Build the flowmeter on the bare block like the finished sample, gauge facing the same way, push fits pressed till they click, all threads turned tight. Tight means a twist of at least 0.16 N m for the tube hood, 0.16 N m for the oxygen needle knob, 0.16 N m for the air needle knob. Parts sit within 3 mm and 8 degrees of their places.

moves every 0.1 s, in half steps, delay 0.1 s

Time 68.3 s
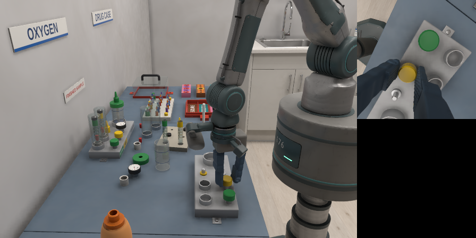C523 R528627424499600499401499489031e559474442

R506498515502572499500
R507498512502556499500
R508498508502544499500
R508498508499536498500
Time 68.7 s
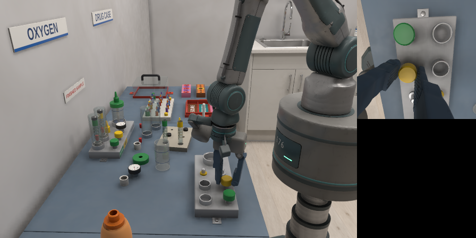C523 R528627426499600500409499541031e559474443

R507498506499522498500
hold
hold
R501498502500500500500
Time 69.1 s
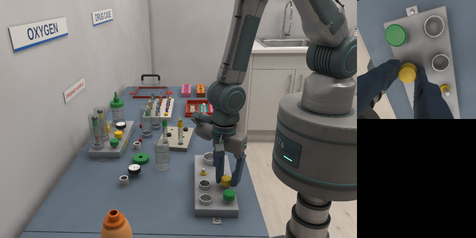C523 R528627426499600500417500555030e559474443

hold
hold
hold
R501498502500500500510
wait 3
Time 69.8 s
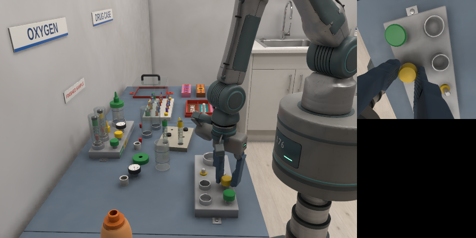C523 R528627426499600500417500555038e559474443

hold
R501496502
R502494504500502500500
hold
R502498504
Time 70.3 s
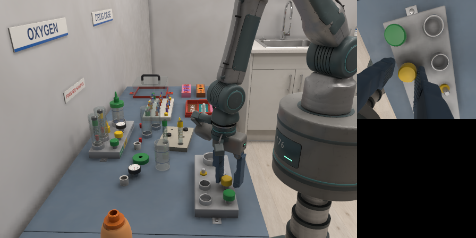C523 R528627427499600500417500556041e559474444

hold
R501498502
R501494502500498500500
R495472502500492500500
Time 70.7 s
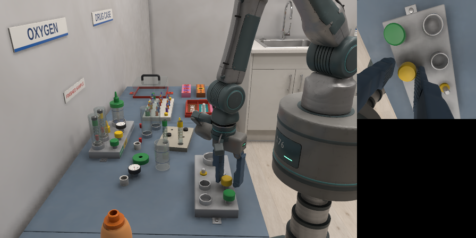C523 R528627427499600500417500556041e559474444

R485446506500480500500
R466434513500458500500
R447438519500436500504
R434452520500424500500
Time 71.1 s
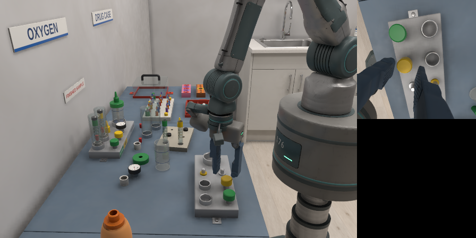C523 R524618428499600500409499542041e563469448

R433464521500420500505
R433474523500420500500
R435480522500420500503
R435486522500418500500
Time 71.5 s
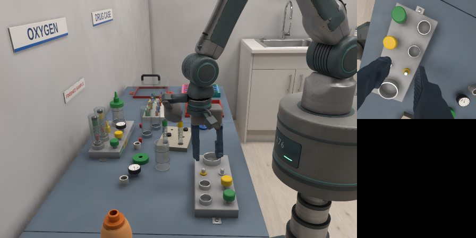C523 R510610432500600499401500487047e562468453

R433490521500418500503
R433492523501420502500
R435492522499420503500
R435494522498420501500
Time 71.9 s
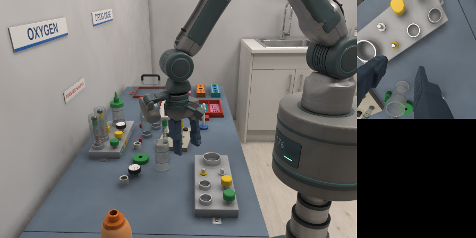C523 R496608437501600500425500434053e556472456

R434496520500420500500
R434500520501418502500
R434502520499418503503
R435514522498420501500
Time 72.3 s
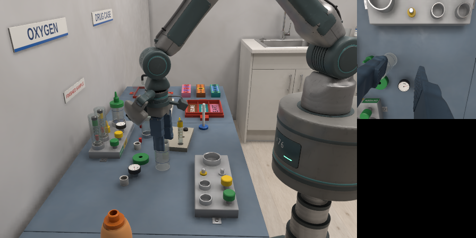C523 R482607441501600500474500403053e549478458

R435526522500422500500
R443550519500428500500
R452570515499440503500
R469574509499460503500
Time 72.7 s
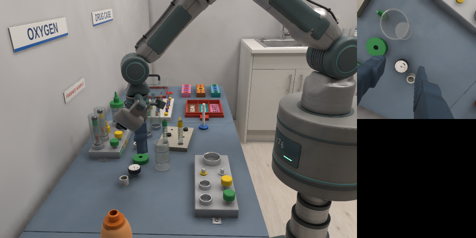C523 R468613445501600500529500404056e540488460

R487562506501480502500
R499536503
R502512499
hold
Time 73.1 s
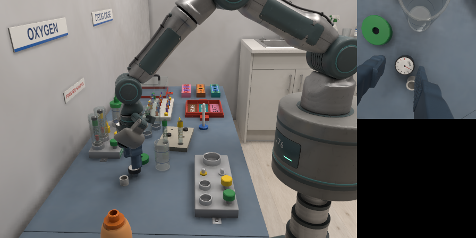C523 R464627447501600500547500412056e533498460

hold
hold
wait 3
R504496498
hold
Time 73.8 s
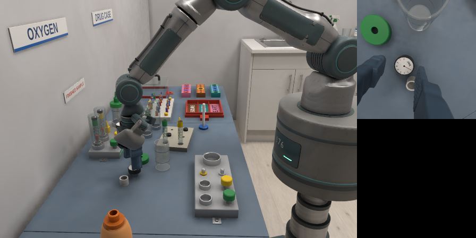C523 R464627446500600500547500412056e533498460

hold
hold
R500516504500500500497
R498534505498500501495
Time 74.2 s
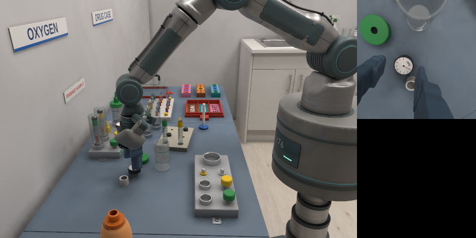C523 R464627446500600500547500412056e533498460

R499542507
R501534506500500500495
R502518504
R501504502
